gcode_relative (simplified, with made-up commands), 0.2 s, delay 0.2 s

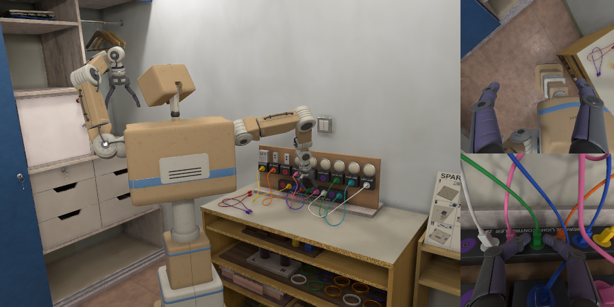R 197 -713 77, 25 -26 -93, 84 54 7, 18, tips 0 -19 146, 0 16 146. L 334 196 588, 15 0 -99, 0 -100 0, 126, tips 0 75 146, 0 -74 147. Base. Camera -1453 216 741, 93 -28 -23, -30 -95 -5

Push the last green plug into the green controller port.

T1 G91 G1 X-26.6 Y6.0 Z28.0 A0.0 B0.0 C0.6 S27.5
T1 M100 (index) 0.0 -1.6 0.0
T2 G91 G1 X-0.3 Y0.6 Z0.2
